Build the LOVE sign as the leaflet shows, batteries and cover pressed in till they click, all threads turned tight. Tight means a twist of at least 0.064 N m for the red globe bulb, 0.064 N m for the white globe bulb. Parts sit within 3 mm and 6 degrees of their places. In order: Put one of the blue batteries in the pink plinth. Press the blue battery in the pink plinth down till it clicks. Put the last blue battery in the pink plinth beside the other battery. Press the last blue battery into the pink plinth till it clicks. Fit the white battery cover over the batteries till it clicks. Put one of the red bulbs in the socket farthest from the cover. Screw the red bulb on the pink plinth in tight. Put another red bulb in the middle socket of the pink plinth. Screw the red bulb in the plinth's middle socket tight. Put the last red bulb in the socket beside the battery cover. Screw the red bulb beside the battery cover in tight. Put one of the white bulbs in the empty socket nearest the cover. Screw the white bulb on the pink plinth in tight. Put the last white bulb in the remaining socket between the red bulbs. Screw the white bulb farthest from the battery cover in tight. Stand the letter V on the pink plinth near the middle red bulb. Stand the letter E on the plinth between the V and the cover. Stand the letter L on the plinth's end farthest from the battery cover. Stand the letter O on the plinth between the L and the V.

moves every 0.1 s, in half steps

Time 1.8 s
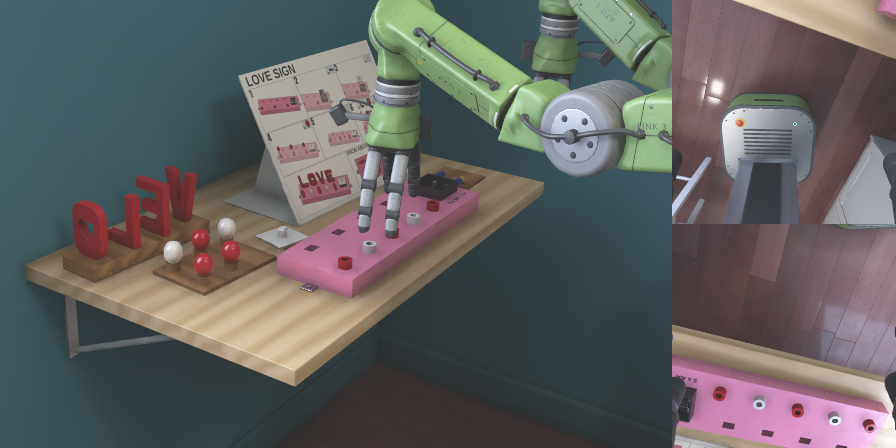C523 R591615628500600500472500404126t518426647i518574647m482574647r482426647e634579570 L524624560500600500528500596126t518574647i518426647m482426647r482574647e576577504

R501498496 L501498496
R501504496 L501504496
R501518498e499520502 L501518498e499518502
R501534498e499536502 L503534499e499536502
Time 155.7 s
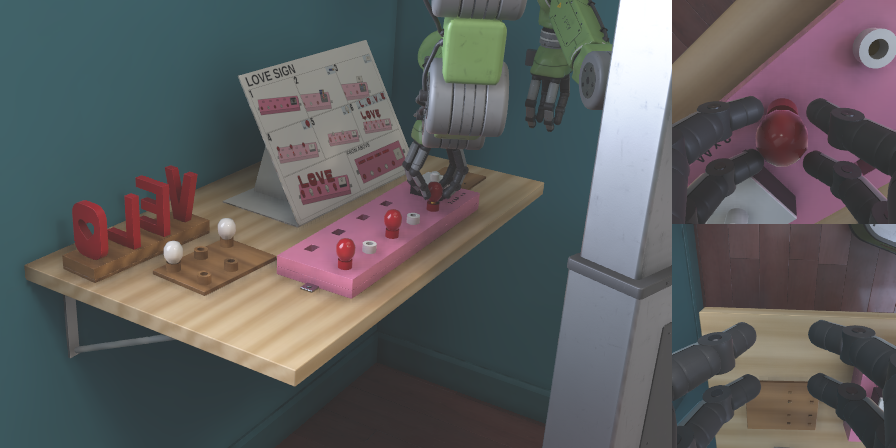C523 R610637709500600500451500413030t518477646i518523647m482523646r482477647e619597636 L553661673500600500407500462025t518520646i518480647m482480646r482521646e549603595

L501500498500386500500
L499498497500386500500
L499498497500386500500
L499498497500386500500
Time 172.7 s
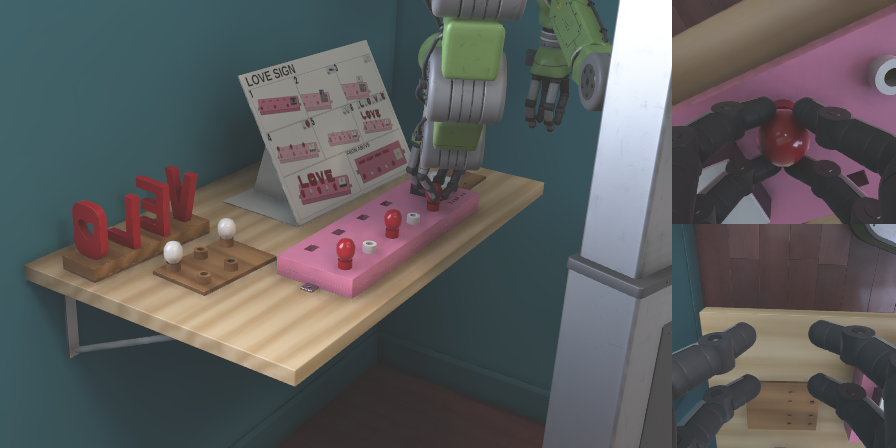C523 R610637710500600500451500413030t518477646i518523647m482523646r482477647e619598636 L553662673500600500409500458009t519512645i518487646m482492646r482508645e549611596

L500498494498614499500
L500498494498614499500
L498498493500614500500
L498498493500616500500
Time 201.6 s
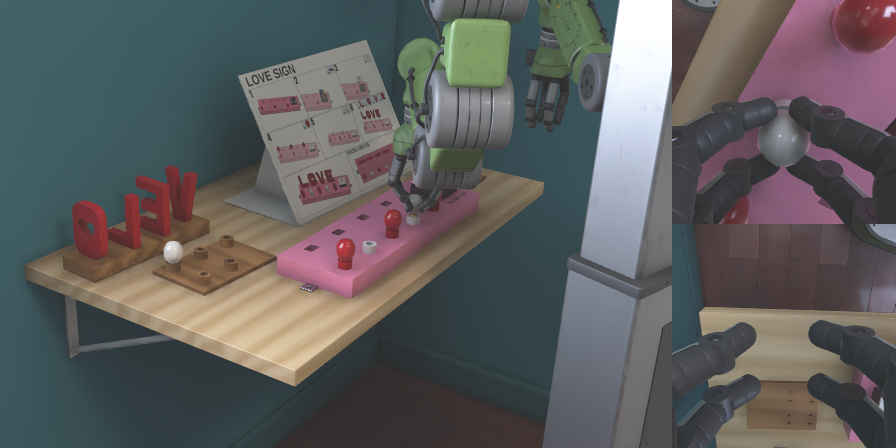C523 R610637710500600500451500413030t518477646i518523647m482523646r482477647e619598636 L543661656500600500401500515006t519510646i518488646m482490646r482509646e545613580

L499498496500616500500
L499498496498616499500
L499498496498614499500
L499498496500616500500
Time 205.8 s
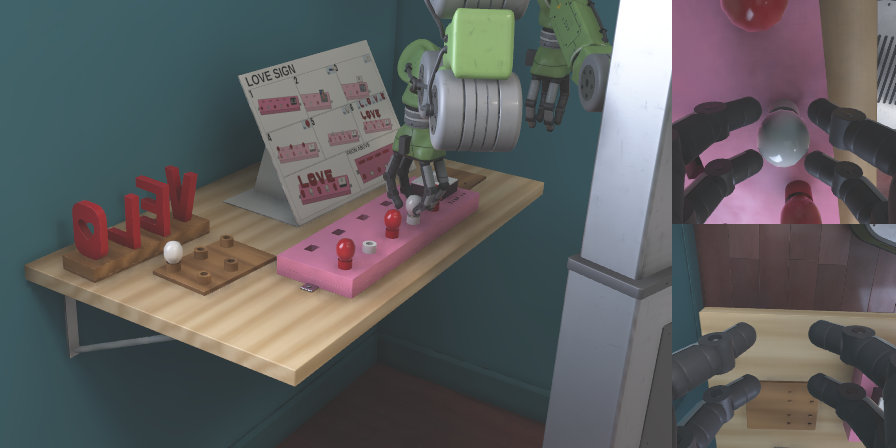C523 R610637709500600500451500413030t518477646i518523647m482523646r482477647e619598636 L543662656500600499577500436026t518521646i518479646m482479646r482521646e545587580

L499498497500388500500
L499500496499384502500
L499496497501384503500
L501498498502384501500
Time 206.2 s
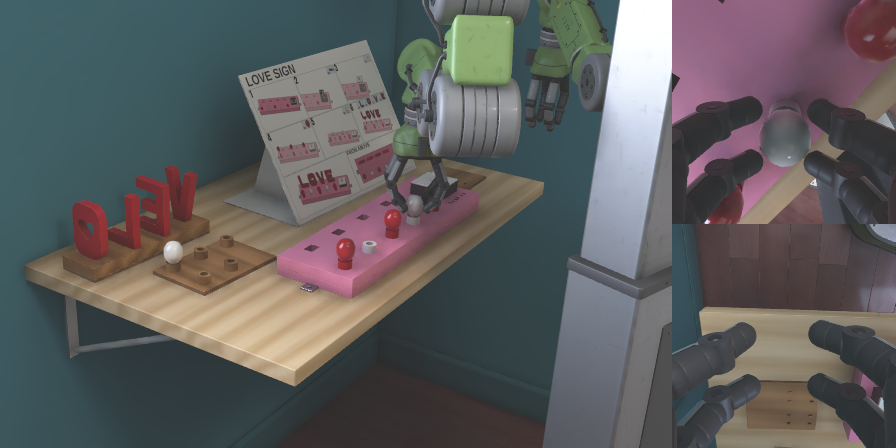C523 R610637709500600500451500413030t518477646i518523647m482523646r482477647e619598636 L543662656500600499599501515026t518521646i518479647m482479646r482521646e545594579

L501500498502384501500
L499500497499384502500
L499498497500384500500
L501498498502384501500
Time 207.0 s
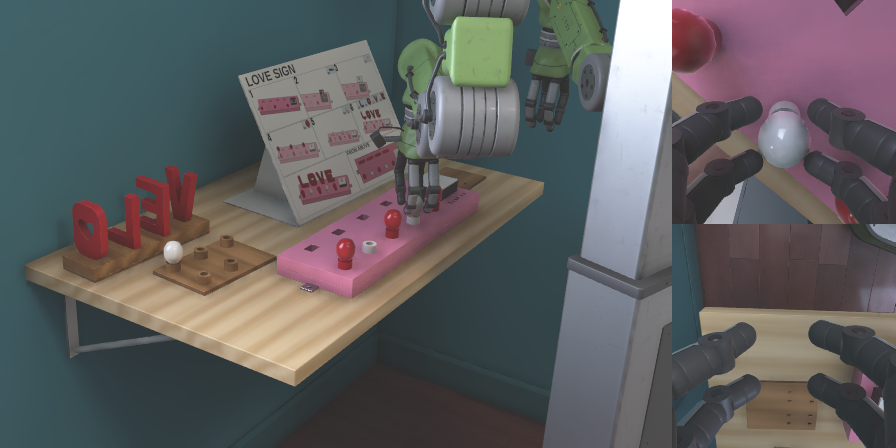C523 R610637709500600500451500413030t518477646i518523647m482523646r482477647e619598636 L543662656499600499468501595026t518521646i518479647m482479646r482521646e545601579

L499500496502384501500
L499500496500384500500
L501498498500386500500
L500498500502386501500
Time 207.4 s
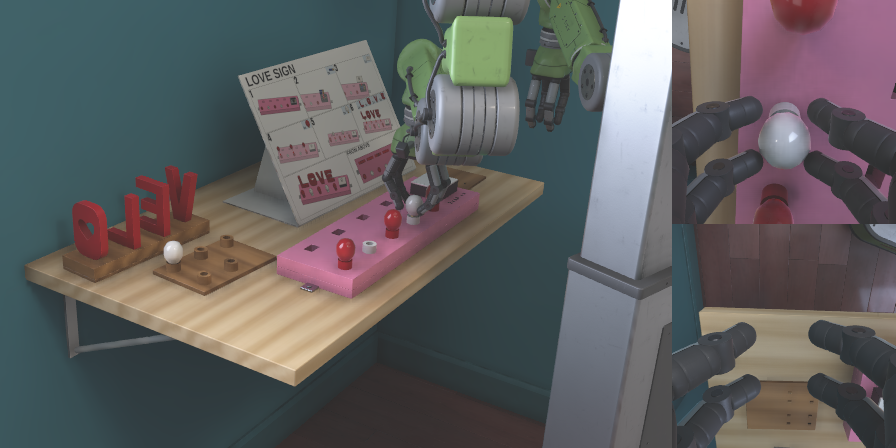C523 R610637709500600500451500413030t518477646i518523647m482523646r482477647e619598636 L543662656500600499407500537026t518521646i518479647m482479646r482521646e545604579

L501498498501384503500
L499498496500384500500
L499498497500384500500
L499500497500384500500
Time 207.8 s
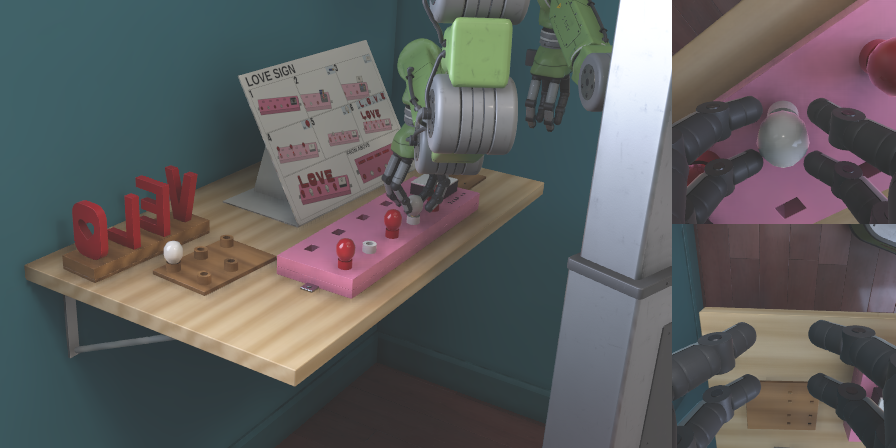C523 R610637709500600500451500413030t518477646i518523647m482523646r482477647e619598636 L543662656500600499411499454026t518521646i518479647m482479646r482521646e545608580

L501500498502384501500
L501498498502384501500
L499498497500384500500
L499498497500384500500e499504504
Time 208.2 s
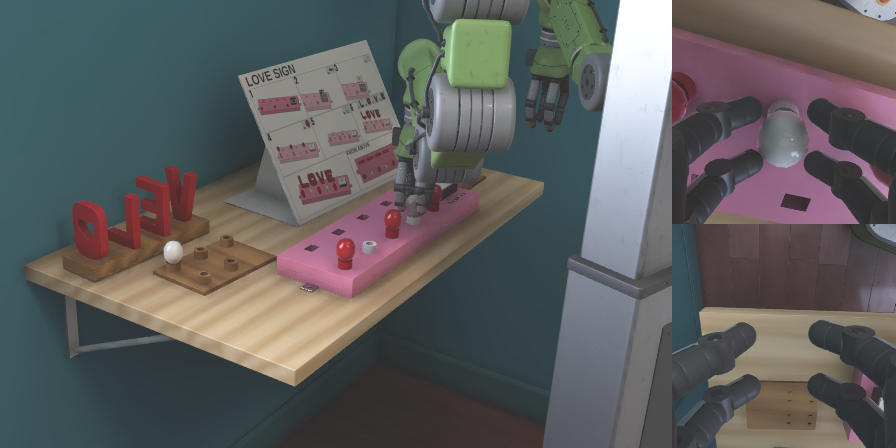C523 R610637709500600500451500413030t518477646i518523647m482523646r482477647e619598636 L543662656500600499479499402026t518521646i518479647m482479646r482521646e545611580

L501500498500384500500
L501500498501390503500
L499498497501420503500
L499498496500450500500
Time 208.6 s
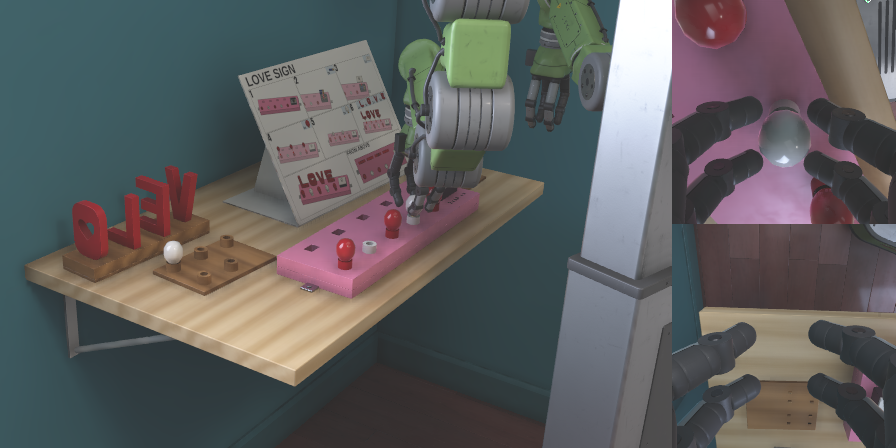C523 R610637710500600500451500413030t518477646i518523647m482523646r482477647e619598636 L543662656499600499548500412026t518521646i518479647m482479646r482521646e545613580

L501498498501464498500
L501500498500468500500
L499500497500470500500
L499498497502470501500
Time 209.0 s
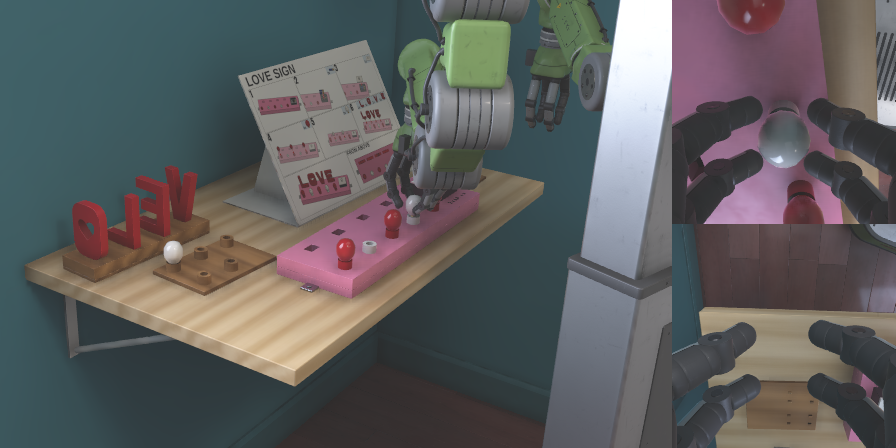C523 R610637709500600500451500413030t518477646i518523647m482523646r482477647e619598636 L543662656500600499572499430026t518521646i518479647m482479646r482521646e545613581

L499500497502470501500
L501498498500480500500
L501498498500492500500
hold
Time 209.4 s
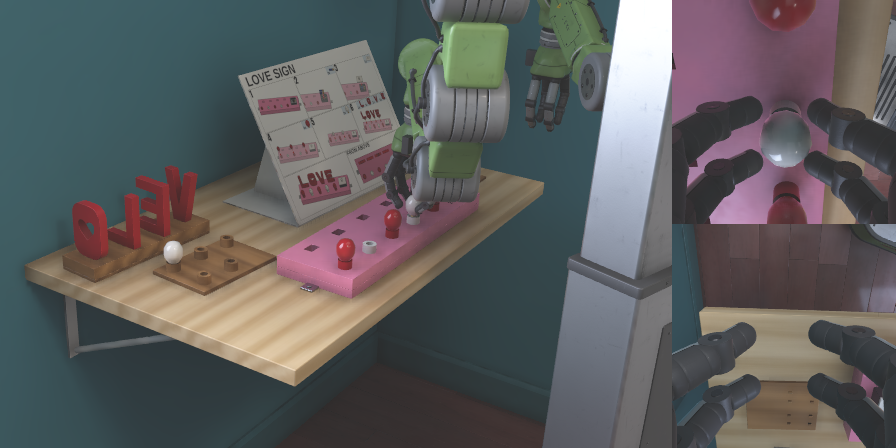C523 R610637710500600500451500413030t518477646i518523647m482523646r482477647e619598636 L543662656500600500582500442026t518521646i518479647m482479646r482521646e545619582

hold
L499498496500500500500i500502500
Lt500496501i500505500m500504501r500496501
Li500505500
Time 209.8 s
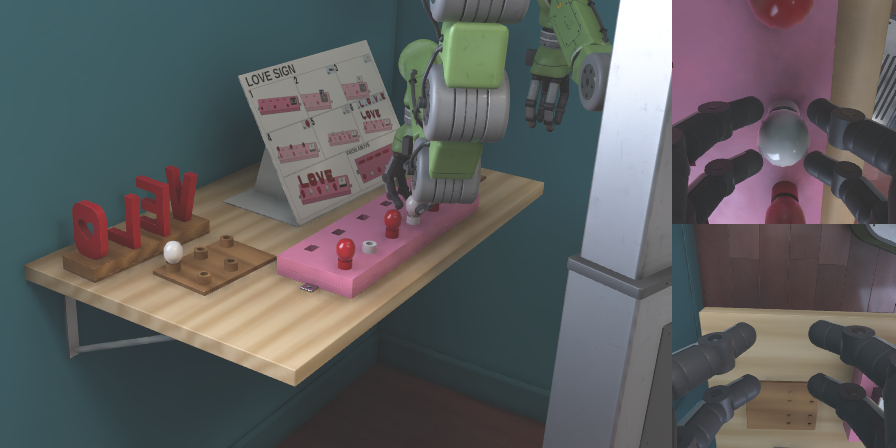C523 R610637709500600500451500413030t518477646i518523647m482523646r482477647e619598636 L543662656500600499582500442023t518520646i518481647m482480646r482521646e545619582

Lt500495500i500505500m500504500r500496500
Lt500494500i500506500m500506500r500494500
Lt500494500i500506500m500506500r500494500
Lt500494500i500506500
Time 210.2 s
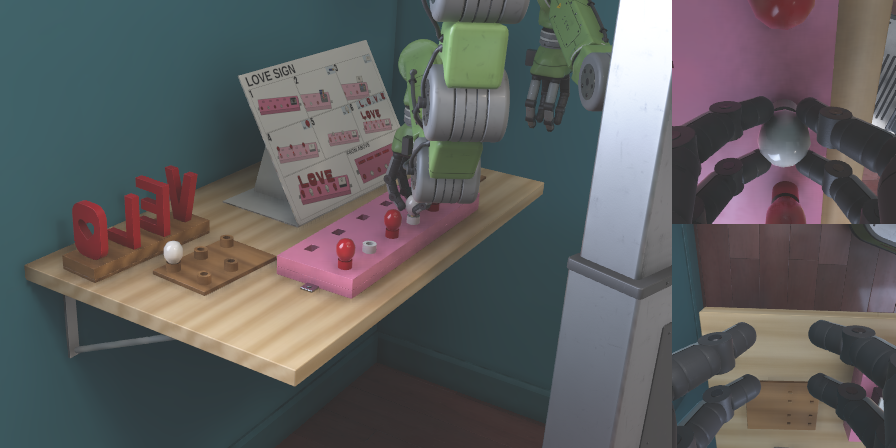C523 R610637710500600500451500413030t518477646i518523647m482523646r482477647e619598636 L543662656500600499582500442011t518514647i518486647m482486647r482515647e545619582

Lt500500499i500501500m500506500r500494500
Li500500499m500501499r500497499
Lt500494498i500508497m500506498r500494498
L501498498500502500500t500491498i500511496m500508497r500493497
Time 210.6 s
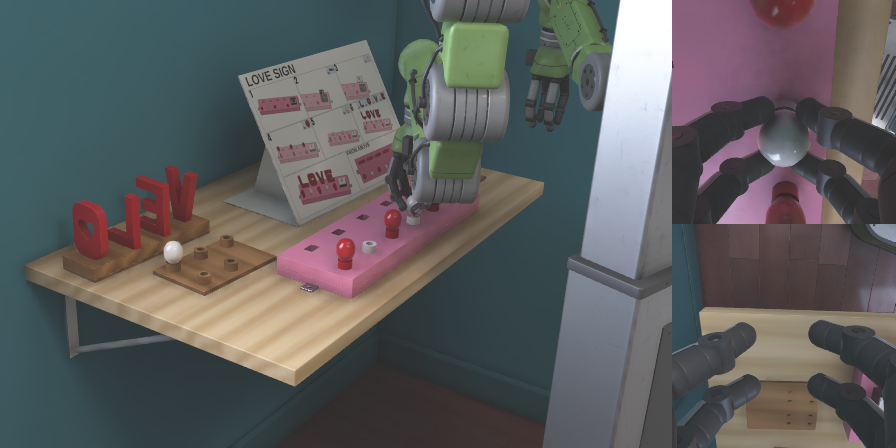C523 R610637709500600500451500413030t518477646i518523647m482523646r482477647e619598636 L543662656500600499582500442011t519513647i518487647m482487647r482512647e545619582

L501498498500538500500t500492498
L499498497500582500500m500507497r500493497
L499498497500606500500m500507497
L501498498500612500500t499493497i500511496m500508496r500492496
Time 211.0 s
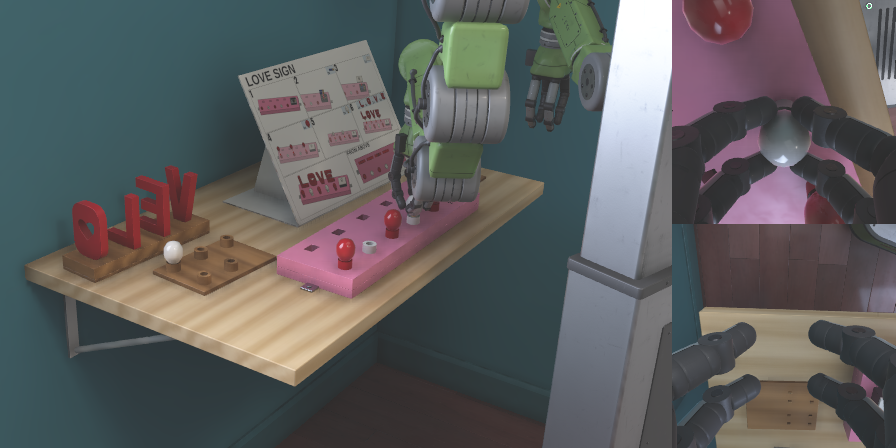C523 R610637710500600500451500413030t518477646i518523647m482523646r482477647e619598636 L543662656499600500543500410008t519511647i518488647m482489647r482511647e545618582

L501498498498612499500t499492497i500512495m500509496r500491496
L499498496498612499500
L499498496501612498500r500491496
L501498498501612498500
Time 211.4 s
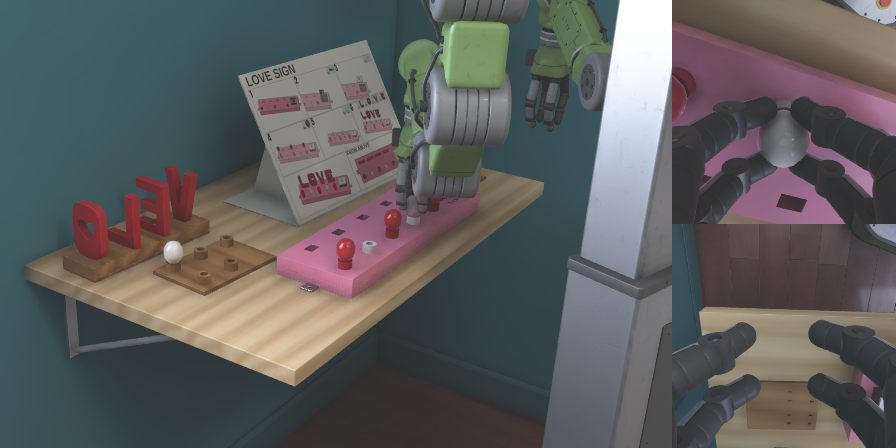C523 R610637710500600500451500413030t518477646i518523647m482523646r482477647e619598636 L543662656499600499472499404007t519511647i518488647m482489646r482511646e545617581

L501498496500612500500
L501498496500612500500
L499498496498612499500
L499498496498612499500
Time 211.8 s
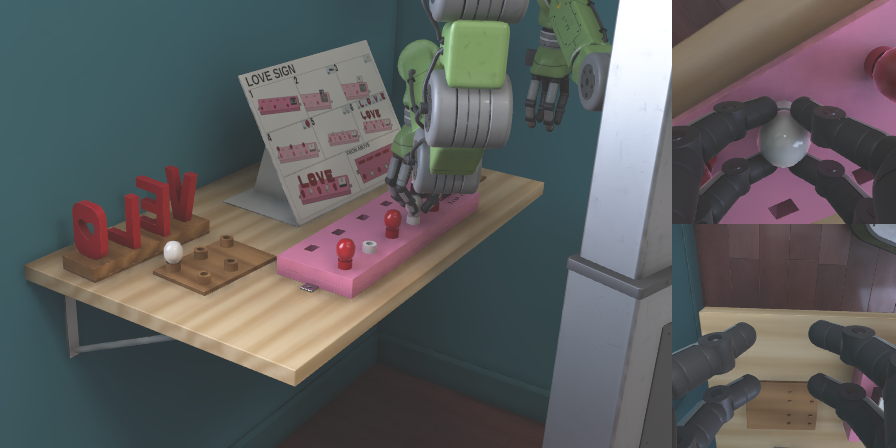C523 R610637710500600500451500413030t518477646i518523647m482523646r482477647e619598636 L543662656500600499406499466007t519511647i518488647m482489646r482511646e545615581

L499498496500612500500
L499498496500612500500
L499498496500612500500
L499498496500612500500
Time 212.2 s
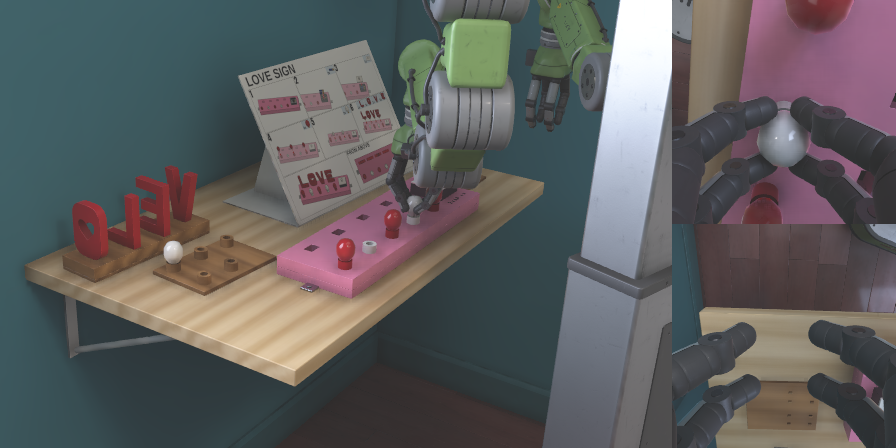C523 R610637710500600500451500413030t518477646i518523647m482523646r482477647e619598636 L543662656499600499407500538007t519511647i518488647m482489646r482511646e545612580

L499498496500612500500
L499498496498612499500
L499498496498612499500
L499500497501612498500
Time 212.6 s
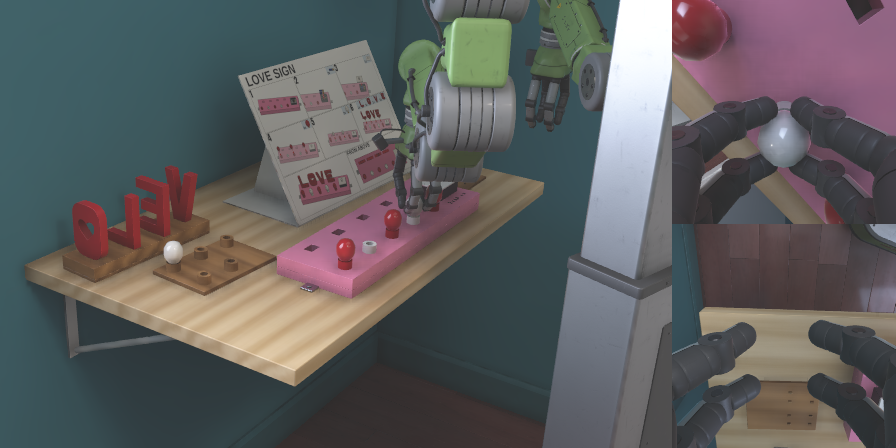C523 R610637710500600500451500413030t518477646i518523647m482523646r482477647e619598636 L543662656499600499477501597007t519511647i518488647m482489646r482511646e545610580

L499500497501612498500
L499498496500612500500
L499498497500612500500
L499500497500612500500
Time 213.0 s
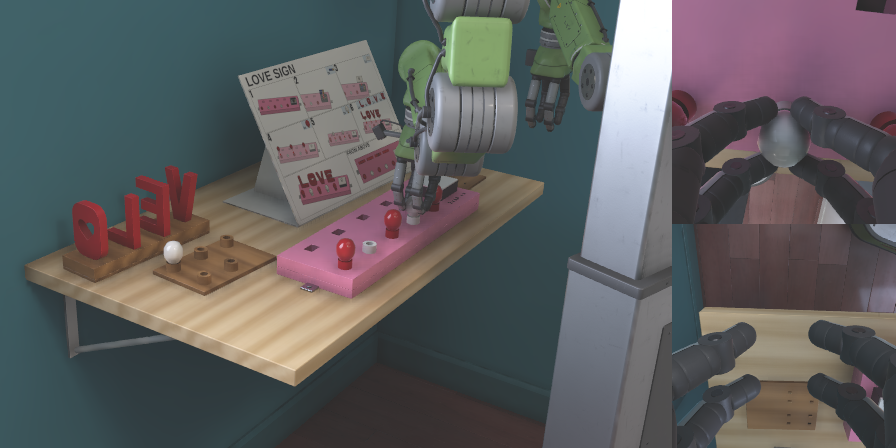C523 R610637710500600500451500413030t518477646i518523647m482523646r482477647e619598636 L543662656499600499557501582007t519511647i518488647m482489646r482511646e545607580

L499498497500612500500
L499498497498612499500
L499500497499612497500
L499498497501612498500
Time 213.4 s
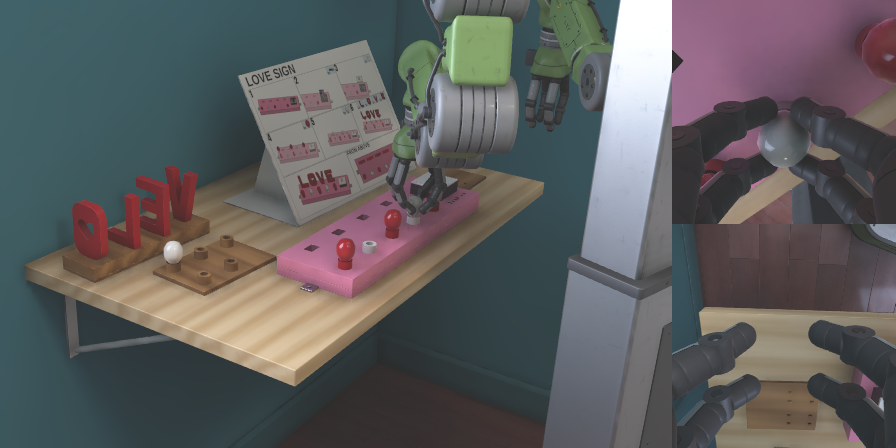C523 R610637709500600500451500413030t518477646i518523647m482523646r482477647e619598636 L543662656500600499599501513007t519511647i518488647m482489646r482511646e545604579

L499498497500612500500
L499500497500610500500
L501498498498574499500t499496498i501508497m501503499r501495499
L501498498500530500500i501508497m501502499r501495498
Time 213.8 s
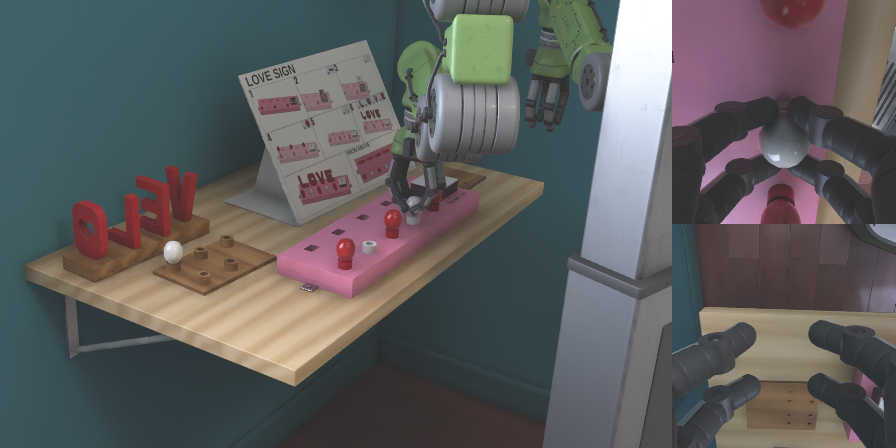C523 R610637709500600500451500413030t518477646i518523647m482523646r482477647e619598636 L543663656499600499583500444004t520509646i518489647m482492646r482510646e545602579

L501498498500506500500t498496498i501509497m501503499r501494498
Li501511496m501505498r501492497
Lt498495498i501512495m501506498r501491497
L501498498500510500500i501512495m501506497r501491496
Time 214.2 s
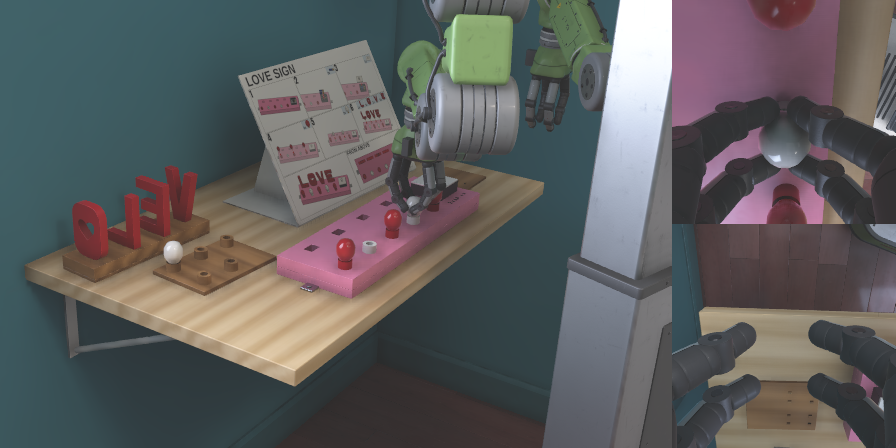C523 R610637709500600500451500413030t518477646i518523647m482523646r482477647e619598636 L543663656499600499581500442004t520509646i518489647m482492646r482510646e545602579

L501498498500524500500i501511496m501505498r501491497
L501498496500528500500t499495498m500506497
Re499502502 Le499442502
hold
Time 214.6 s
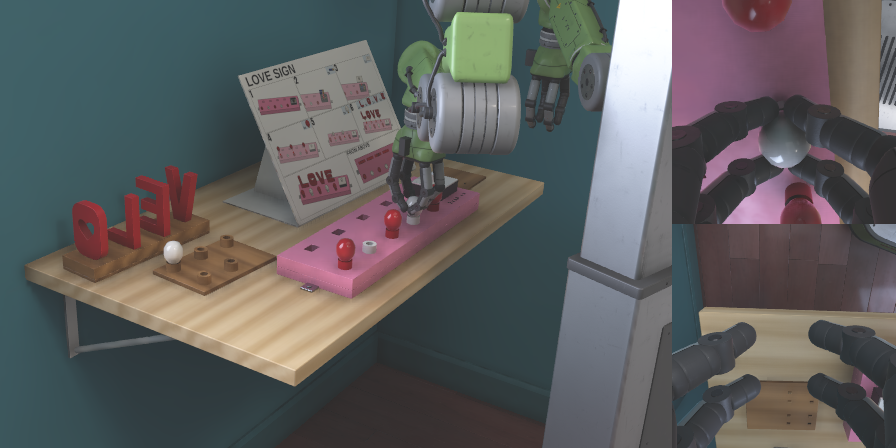C523 R610637709500600500451500413030t518477646i518523647m482523646r482477647e619598636 L543663656499600499572500431002t520507646i518489647m482493645r482510646e545594580

hold
hold
Li500510496m500504498r500492497
Lt499503499i500504497m500499499r500498498
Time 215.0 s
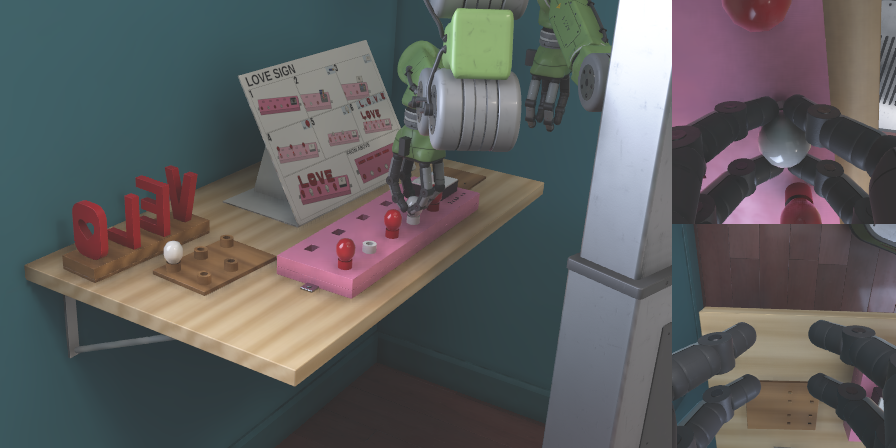C523 R610637710500600500451500413030t518477646i518523647m482523646r482477647e619598636 L543663656499600499572500431002t521507645i518489647m482493645r482510646e545593579

Lt499509501i500496499m500491501r500506500
Lt499512502i500492500m500488502r500509501
Lt498511502i500492501m500487502r500510501
Li500493500m500490501
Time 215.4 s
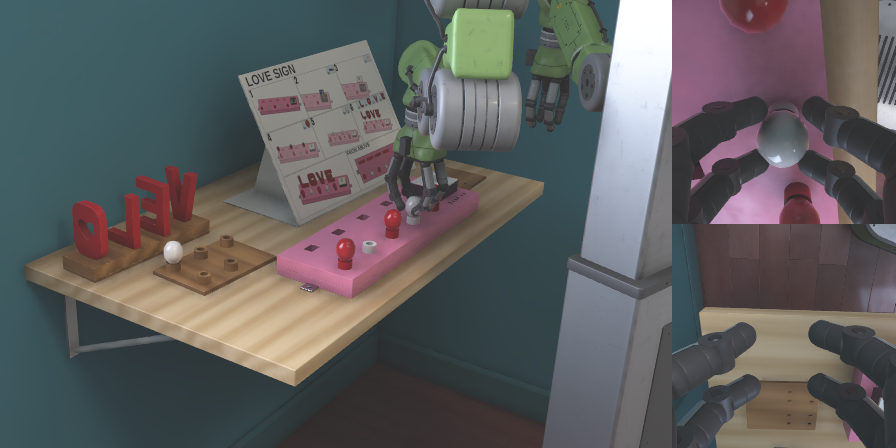C523 R610637709500600500451500413030t518477646i518523647m482523646r482477647e619598636 L543662656499600499572500431022t519519647i518481647m482482647r482519647e546593580

Lt499502500i500498500m500496500r500502500
Lm500500499
Lm500502500
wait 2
L499478497t500501500i500499500m500499500r500501500
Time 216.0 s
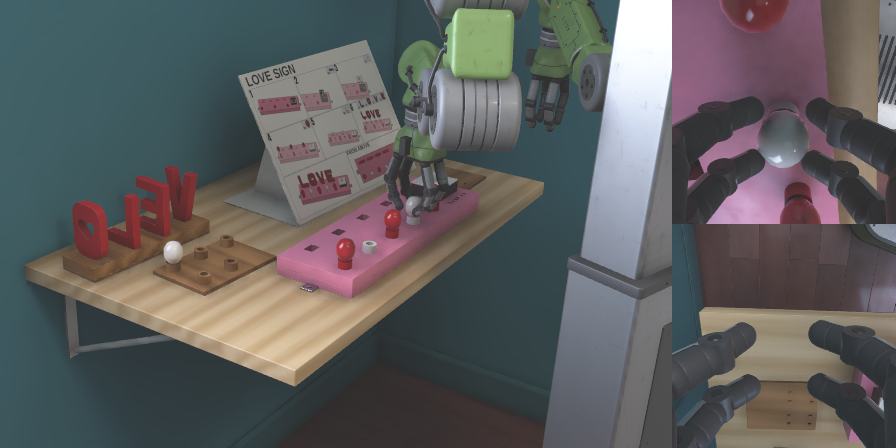C523 R610637709500600500451500413030t518477646i518523647m482523646r482477647e619598636 L543662656499600499572500431024t518520647i518480647m482480647r482520647e546593580

L497454497500498500500
L484436490500482500500
L466430482500462500500r500501500e491486489
Re499500502 L441444473500434500500e484516484
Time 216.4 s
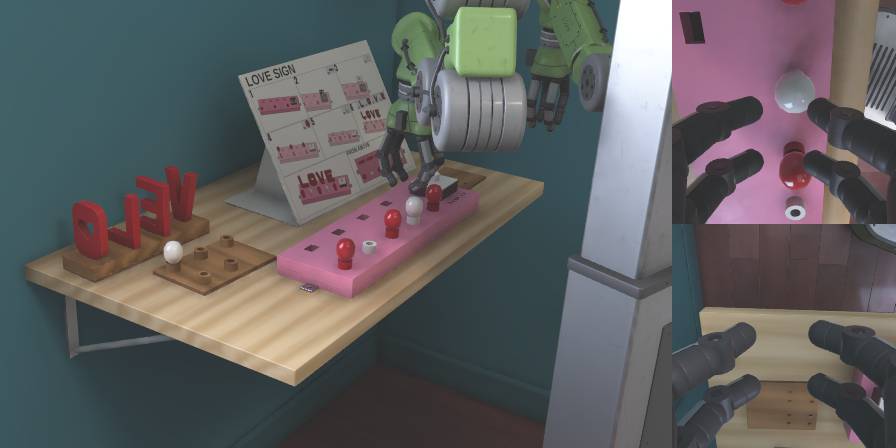C523 R610637710500600500451500413030t518477646i518523647m482523646r482477647e619598636 L538649654499600500584500446026t518521647i518479647m482479647r482521647e545589578

L421470464500410500500
L412488461500398500500
L410494460499396502500
L411502458499398502500
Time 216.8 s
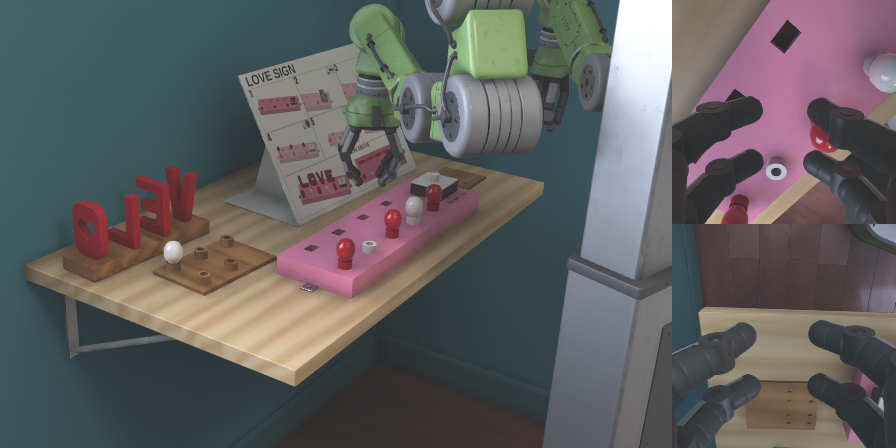C523 R610637709500600500451500413030t518477646i518523647m482523646r482477647e619598636 L519646646500600500598500518026t518521647i518479647m482479647r482521647e540593573

L411504458499398502500
L412506461499398502500
L412508461499398502500
L412510461499398502500
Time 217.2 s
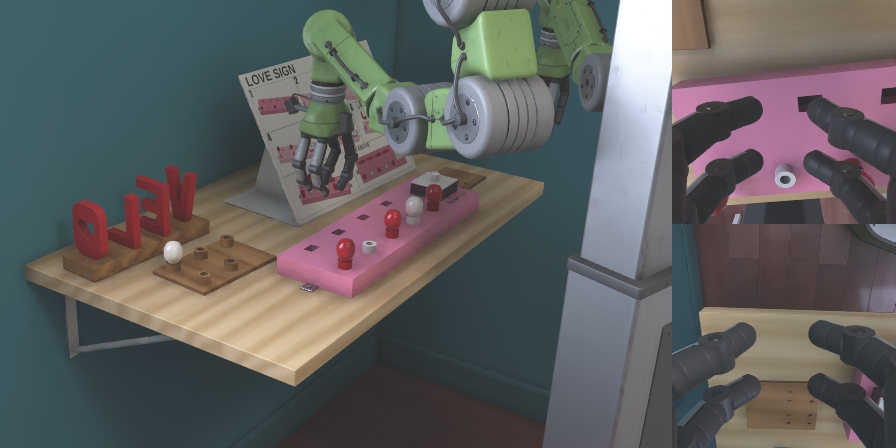C523 R610637709500600500451500413030t518477646i518523647m482523646r482477647e619598636 L499648638500600499557500582026t518521647i518479647m482479647r482521647e536596571

L412510461499400502500
L413510459499400502500
L412510461501398503500
L412512461501398503500
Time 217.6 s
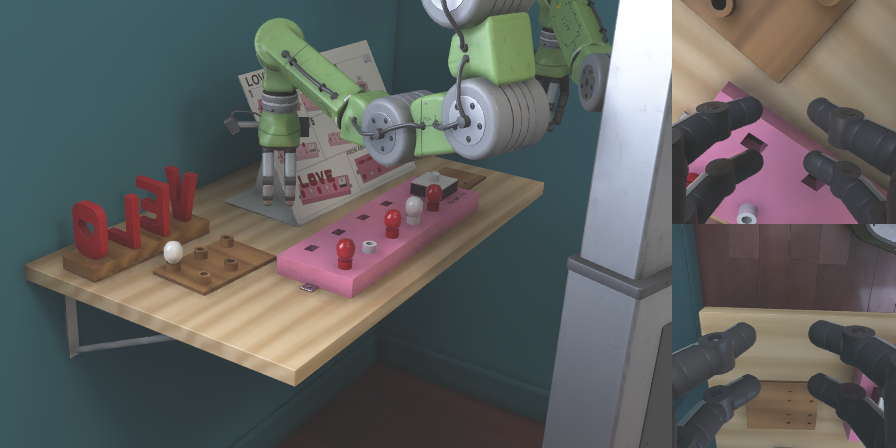C523 R610637709500600500451500413030t518477646i518523647m482523646r482477647e619598636 L480650630500600500485500599026t518521647i518479647m482479647r482521647e529600572

L412512461499398502500
L412512461499398502500
L412512461499398502500
L414514462499400502500
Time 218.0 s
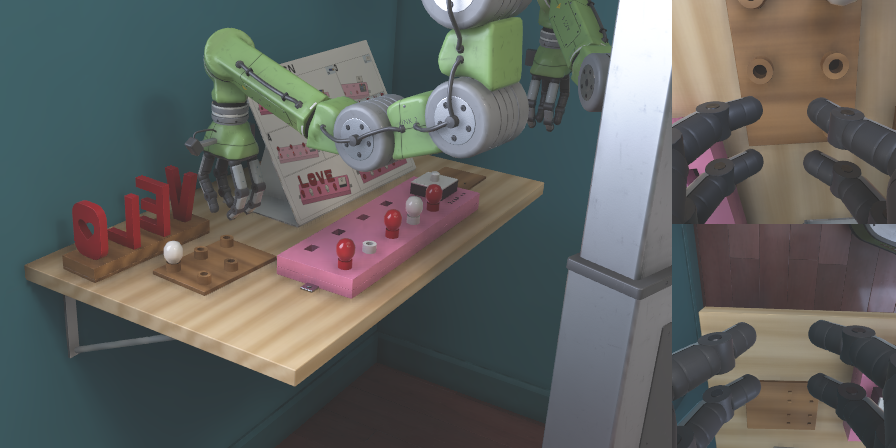C523 R610637709500600500451500413030t518477646i518523647m482523646r482477647e619598636 L460653622501600499420501560026t518521647i518479647m482479647r482521647e520603573

L414514462499400502500
L418516463499404502500
L425516466501412504500
L444516472501430504500
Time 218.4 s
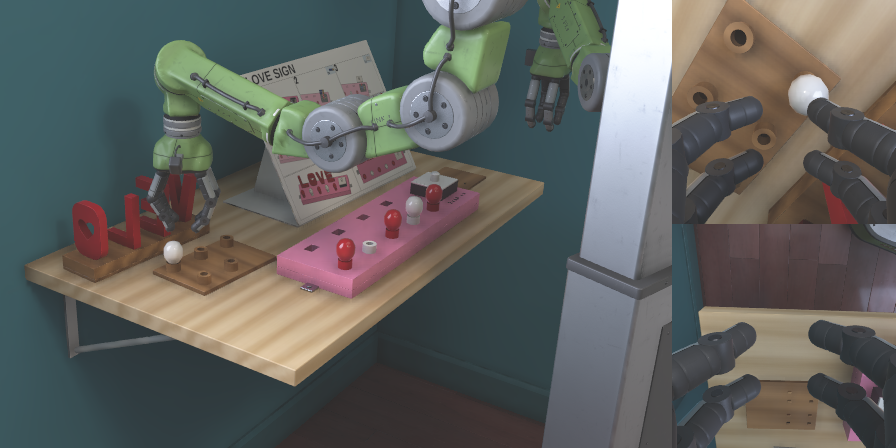C523 R610637709500600500451500413030t518477646i518523647m482523646r482477647e619598636 L443657615500600499400500496026t518521647i518479647m482479647r482521647e509604574

L462514481499452502500
L481508489499474502500
hold
hold
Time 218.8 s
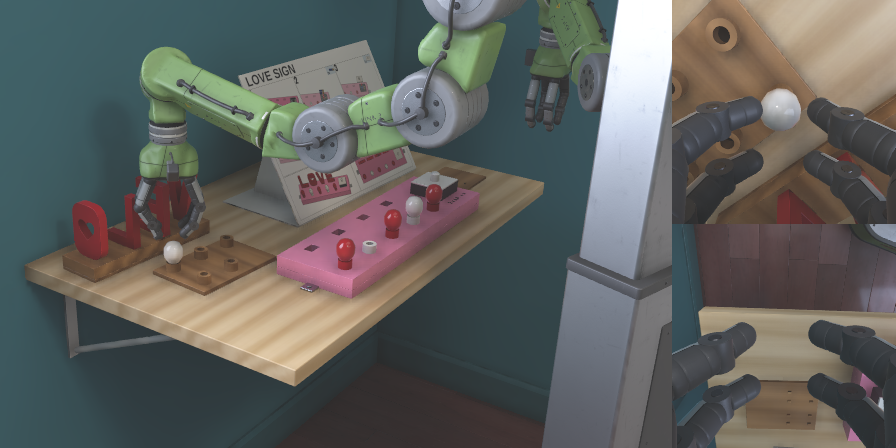C523 R610637709500600500451500413030t518477646i518523647m482523646r482477647e619598636 L439659614500600499402499479026t518521647i518479647m482479647r482521647e505604574

hold
hold
hold
L502498501
hold
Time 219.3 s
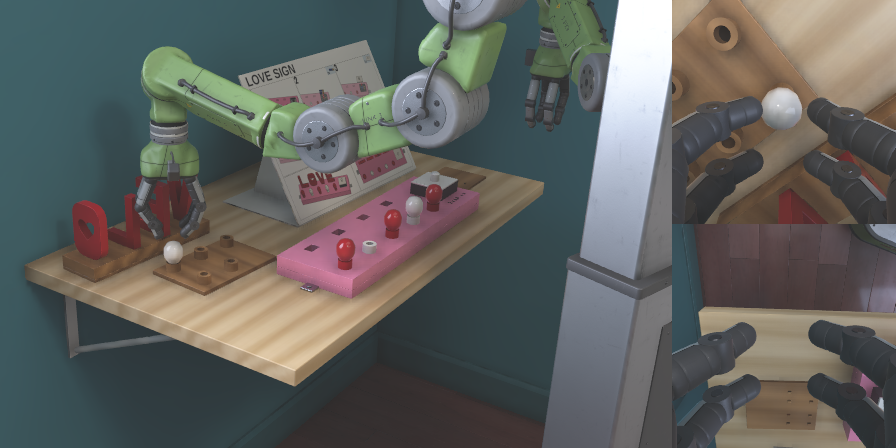C523 R610637709500600500451500413030t518477646i518523647m482523646r482477647e619598636 L439659614499600499402499480026t518521647i518479647m482479647r482521647e505604574

hold
hold
L504512495t500497499i500503499m500503499r500496499
L507526492503500499500t500493498i500508498m500508498r500491498
L506534494t500498499i500502499m500502499r500497499
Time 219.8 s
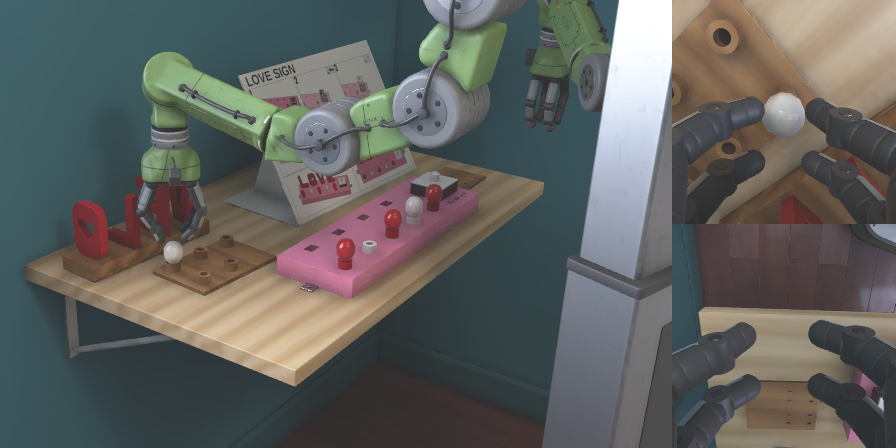C523 R610637709500600500451500413030t518477646i518523647m482523646r482477647e619598636 L440662613500600500402500480020t518518646i518482646m482482646r482518646e506605574

L501536496t500501501i500499501m500499501r500501501
L501528498t500503501r500504501
L503518499
L503508499
